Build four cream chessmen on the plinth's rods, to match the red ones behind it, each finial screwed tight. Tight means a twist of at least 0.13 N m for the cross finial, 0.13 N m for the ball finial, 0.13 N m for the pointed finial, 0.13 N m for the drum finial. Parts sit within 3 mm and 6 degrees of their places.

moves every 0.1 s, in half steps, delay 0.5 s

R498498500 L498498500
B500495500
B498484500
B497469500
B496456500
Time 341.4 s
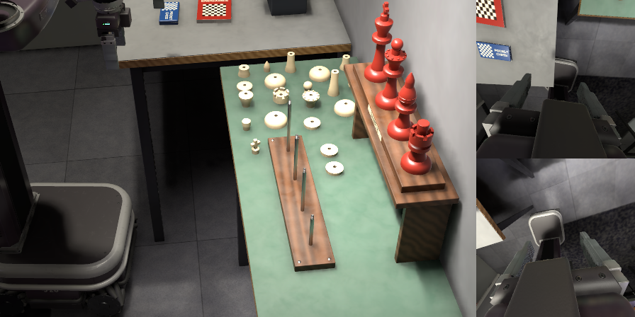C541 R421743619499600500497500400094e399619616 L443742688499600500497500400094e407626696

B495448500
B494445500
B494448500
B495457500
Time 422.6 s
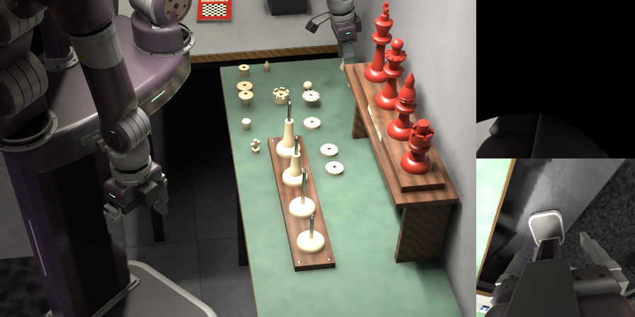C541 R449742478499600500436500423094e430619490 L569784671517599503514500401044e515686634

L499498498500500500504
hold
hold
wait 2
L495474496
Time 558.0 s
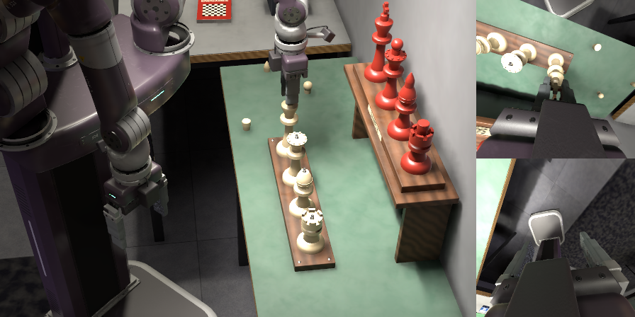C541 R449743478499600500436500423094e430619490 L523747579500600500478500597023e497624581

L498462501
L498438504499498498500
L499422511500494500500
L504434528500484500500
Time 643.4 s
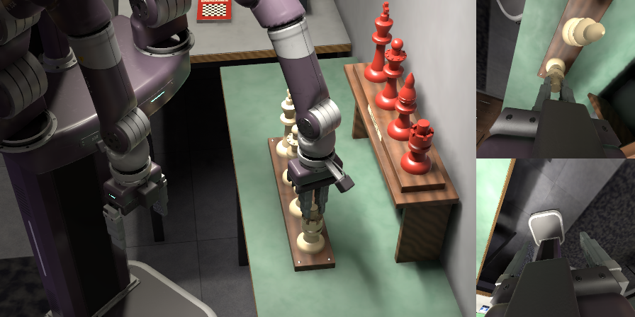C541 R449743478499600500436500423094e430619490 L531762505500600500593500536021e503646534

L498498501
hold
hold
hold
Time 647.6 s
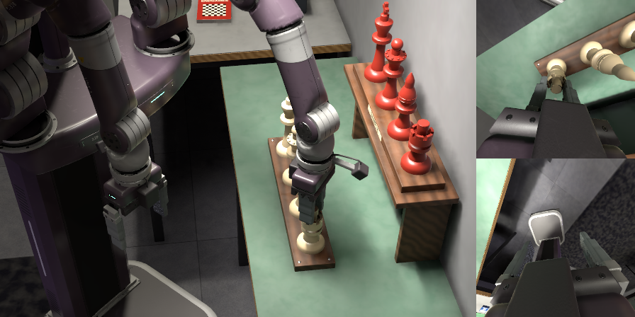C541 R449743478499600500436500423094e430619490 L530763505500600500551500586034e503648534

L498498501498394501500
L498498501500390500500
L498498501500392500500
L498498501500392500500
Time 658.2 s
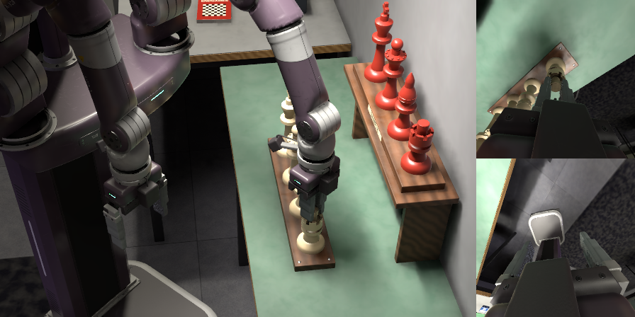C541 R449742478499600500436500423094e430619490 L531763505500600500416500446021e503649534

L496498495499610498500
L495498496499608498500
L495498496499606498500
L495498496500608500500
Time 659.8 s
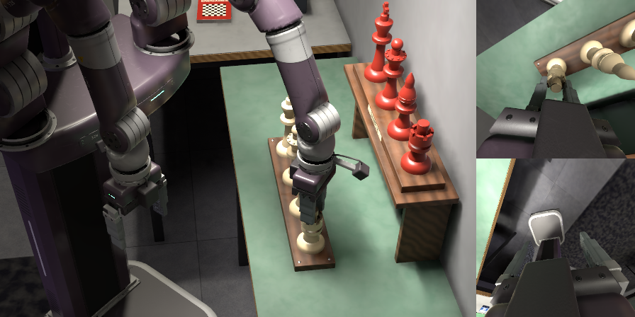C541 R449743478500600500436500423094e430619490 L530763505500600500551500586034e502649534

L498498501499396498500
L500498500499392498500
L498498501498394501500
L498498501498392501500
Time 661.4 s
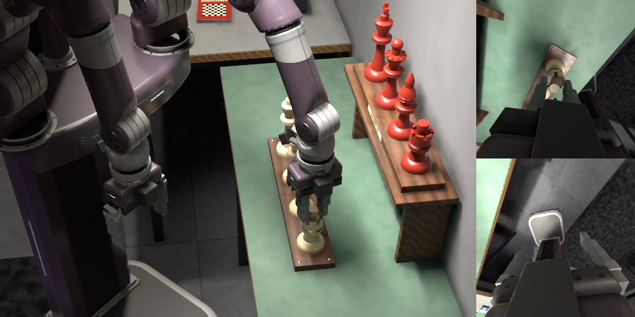C541 R449743478499600500436500423094e430619490 L531763505501600500412501452034e502649534

L498498501500394500500
L498498501500394500500
L498498501499392498500
L498498501499396498500
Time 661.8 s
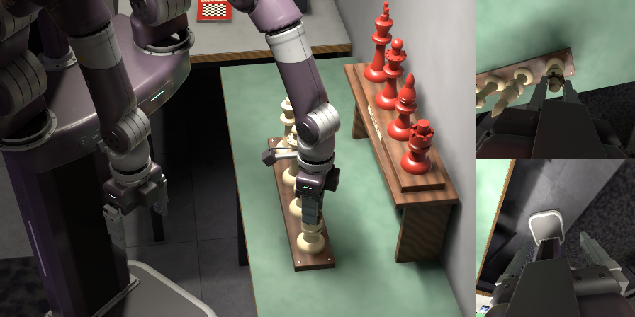C541 R449743478499600500436500423094e430619490 L531763504500600501475501403034e502649534

L498498501498410501500
L498498501498432501466
L498498501500462500500
hold
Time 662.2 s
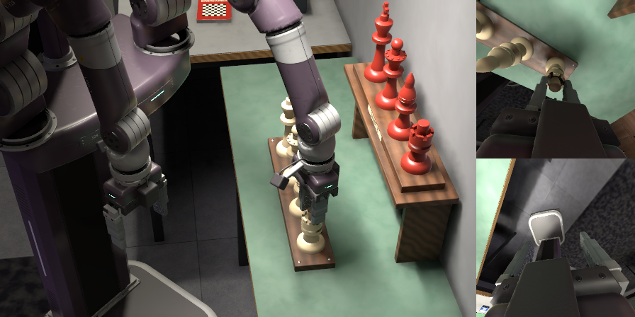C541 R449743478499600500436500423094e430619490 L531763505500600501552501415034e502649534

L498498501500498500500
hold
hold
L498498501500528500500
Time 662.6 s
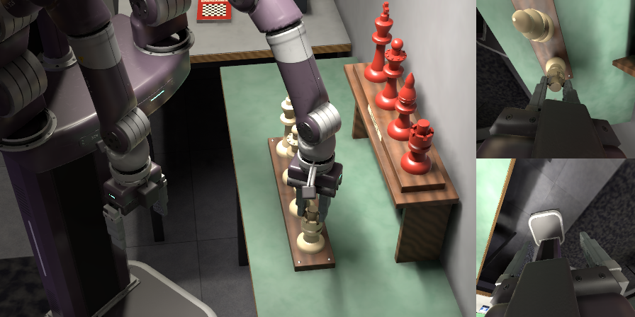C541 R449743478499600500436500423094e430619490 L531763505500600500594500465032e502649535

L498498501500558500500
L498498501500582500500
L498498501500598500500
L498498501502606499500
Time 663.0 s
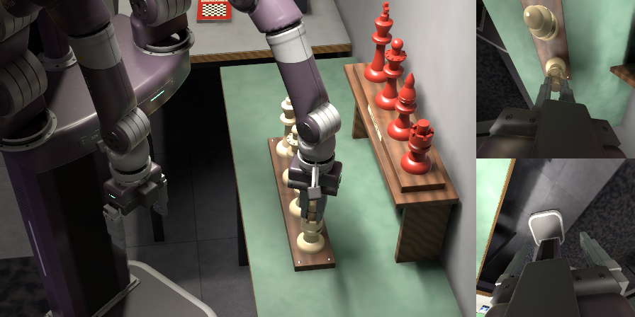C541 R449743478499600500436500423094e430619490 L531763504500600500596500471021e502649534

L500498500500602497500
L500498500500578500500
L500498500500550500500
L500498500500538500500
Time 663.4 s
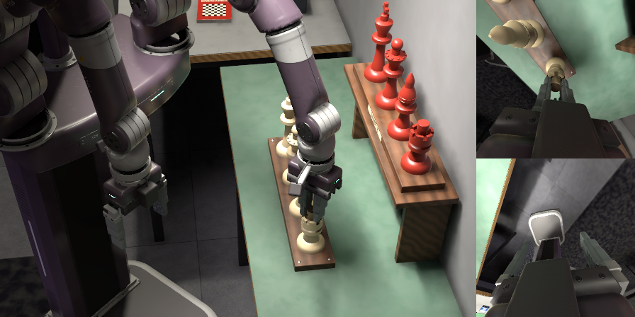C541 R449743478499600500436500423094e430619490 L530763505500600500564500423021e502649535

L500498500500536500500
L502498499499534498500
L502498499499540498500
L502498499500566500500
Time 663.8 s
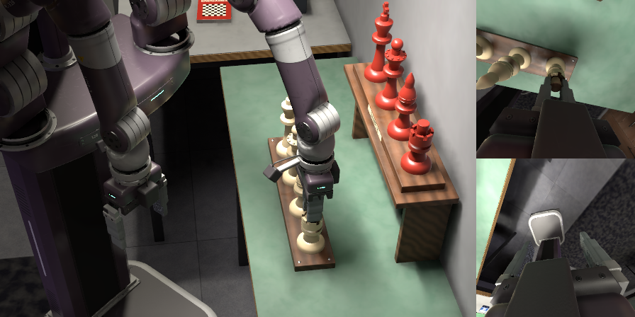C541 R449743478499600500436500423094e430619490 L530763505500600500514500401021e502649535

L500498497500592500500
L500498497500604497500
L500498497499606498500
L500498497499608498500
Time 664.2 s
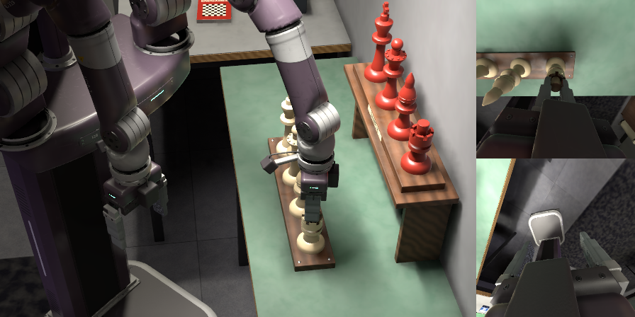C541 R449743478499600500436500423094e430619490 L530763505500600500487500401021e502649535

L499498496499610498500
Re498500501 L499498496499608498500e504496495
L499498496499608498500
L498498497500608497500
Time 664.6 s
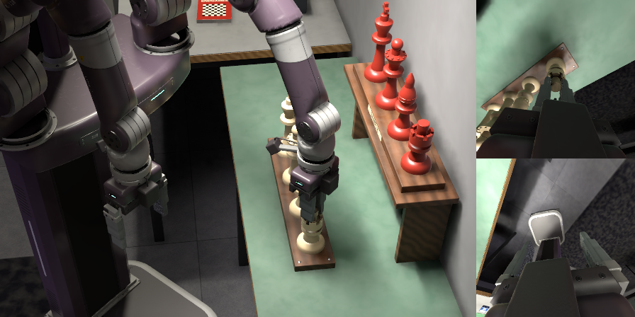C541 R449743478499600500436500423094e430619490 L530763505500600500421500439021e502649535

L496498495500608497500
L496498495500608500500
L495500496500602500500
L496498498499572498500
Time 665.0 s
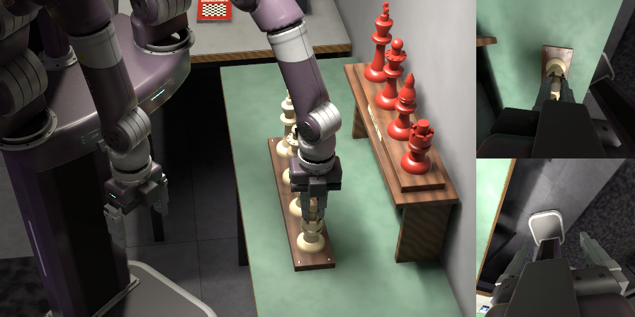C541 R449742478499600500436500423094e429619490 L531763505500600500400500507021e503649534

L497498500500470500500
hold
hold
hold
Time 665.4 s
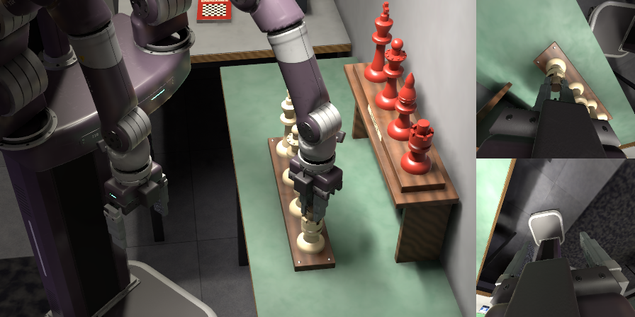C541 R449743478499600500436500423094e429620490 L531763505500600501436499577021e503649534

hold
L497498500500514500500
L498498501500528500500
L498498501500534500500
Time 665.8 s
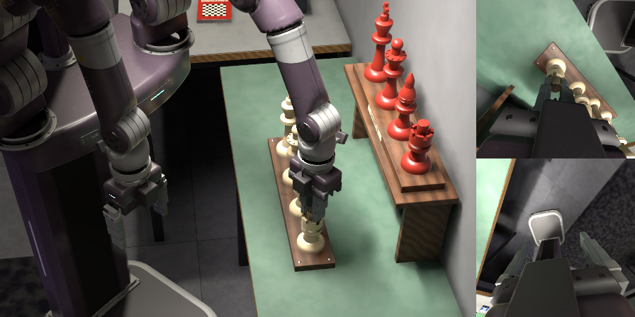C541 R449743478499600500436500423094e429619490 L531763505500600501433500574021e503649534

L498498501500536500500
L498498501500536500500
L498498501500534500500
L498498501500526500500
L498498501500518500500
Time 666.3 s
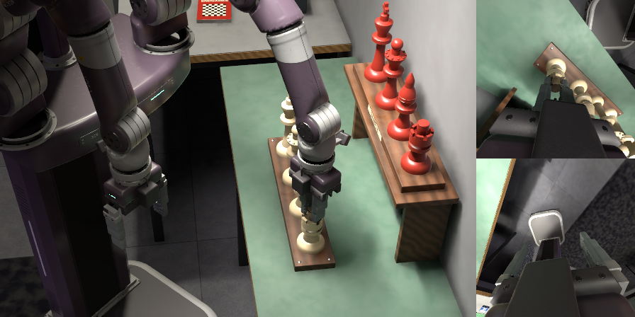C541 R449743478499600500436500423094e429619490 L531763505500600501441500581021e503649534

L498498501500514500500
L498498501500512500500
L498498501500512500500
L498498501500514500500
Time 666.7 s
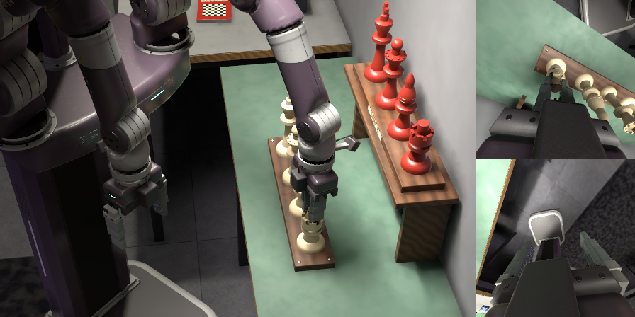C541 R449743478499600500436500423094e429619490 L531763505500600500464500593021e503649534

L498498501500514500500
L498498501500512500500
L498498501500512500500
L498498501500514500500
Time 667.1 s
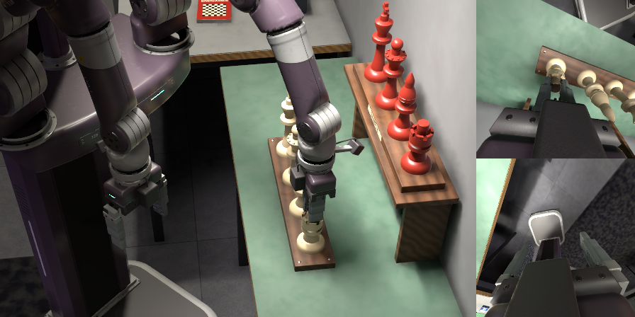C541 R449743478499600500436500423094e429619490 L531763505500600501474499597021e503649534

L498498501500514500500
L498498501500514500500
L498498501500522500500
L498498501500528500500
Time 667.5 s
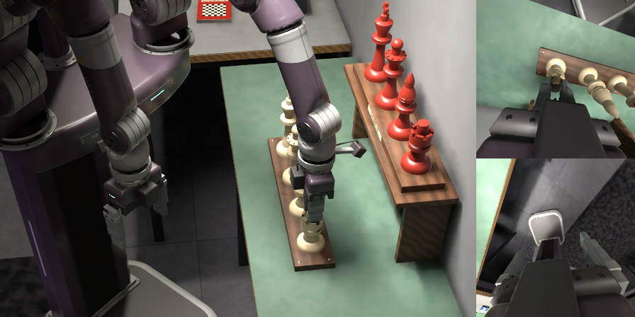C541 R449743478499600500436500423094e429619490 L531763505500600501483499598021e503649534

L498498501500520500500
hold
hold
L498498501500502500517
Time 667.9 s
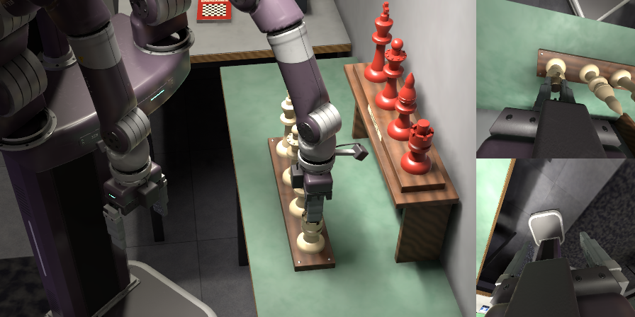C541 R449743478499600500436500423094e429619490 L531763505500600501494499600021e503649534

hold
hold
hold
L496494501500498500500
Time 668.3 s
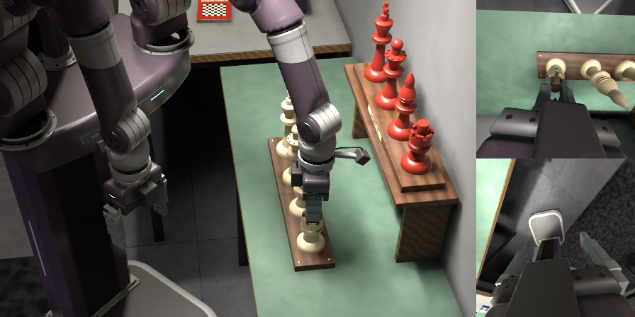C541 R449743478499600500436500423094e429619490 L531763505500600501505499600021e503649534

L487480500500488500500
L475460497500476500509
L459432496500460500500
L445412494500446500535
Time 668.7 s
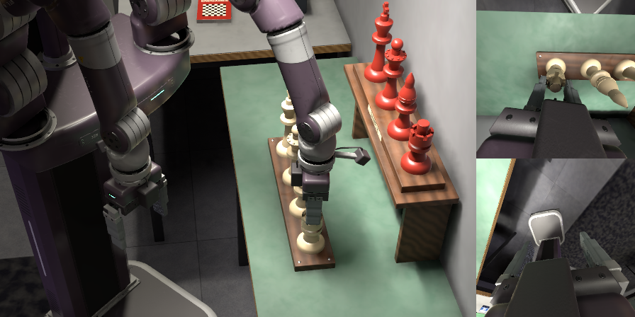C541 R449743478499600500436500423094e429619490 L531763505500600501506499600038e503649534

L437400493500438500500
L434398493500436500518
L437400493501438502500
L442408494501442502500
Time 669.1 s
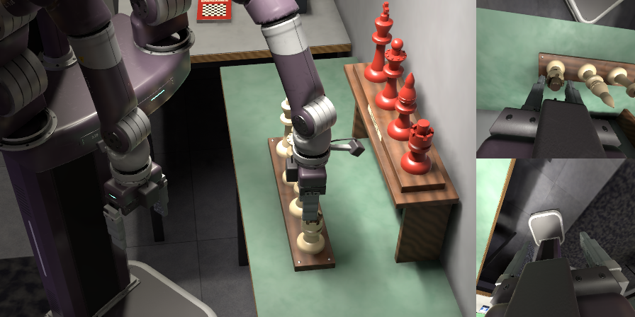C541 R449743478499600500436500423094e429619490 L527757504500600501493499600047e500645535

L456430496500456503500
L470452498501472504500
L486476498502486503500
L496492501
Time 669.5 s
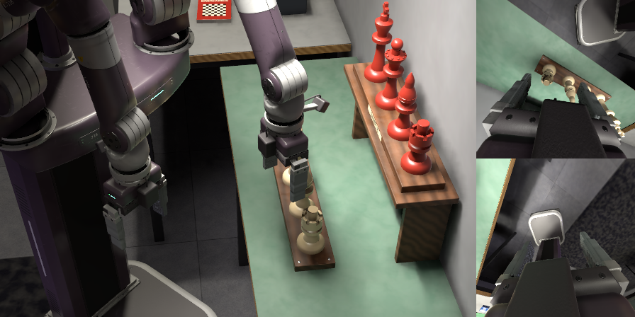C541 R449743478499600500436500423094e429620490 L514736503501600500450501586094e488629540

L498498501500500500500
hold
hold
hold
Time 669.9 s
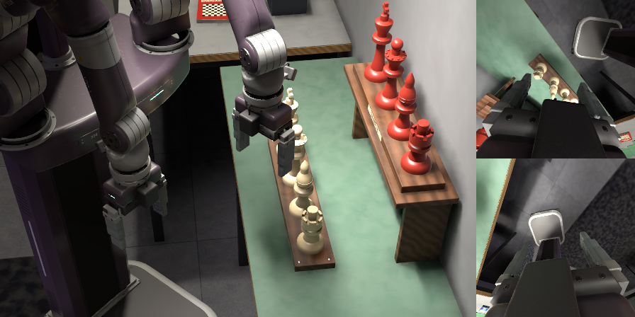C541 R449743478499600500436500423094e429620490 L506723502500600500427500569094e479619546

hold
hold
hold
hold
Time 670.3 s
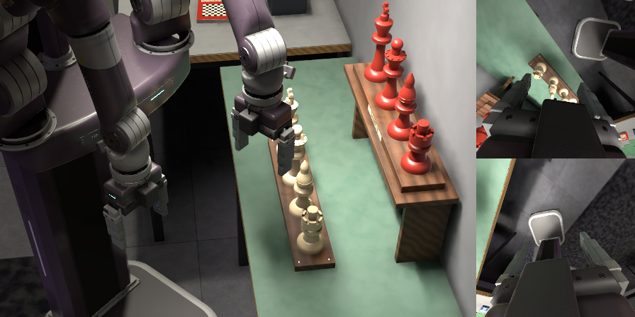C541 R449743478499600500436500423094e429620490 L506723502500600501427500568094e479619546

hold
hold
hold
hold
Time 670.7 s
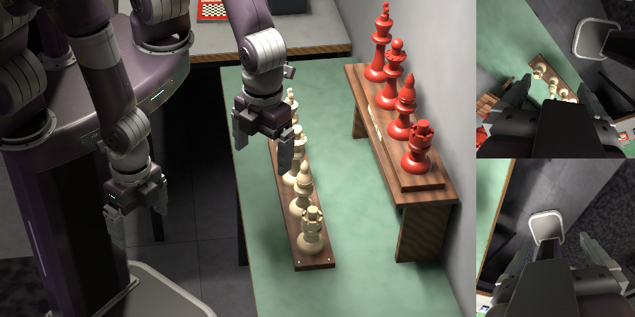C541 R449743478499600500436500423094e429620490 L506723502500600501427500568094e479619546

hold
hold
hold
hold
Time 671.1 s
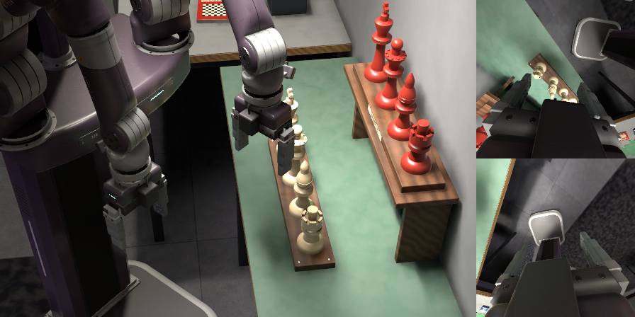C541 R449743478499600500436500423094e429620490 L506723502500600501427500568094e479619546

done
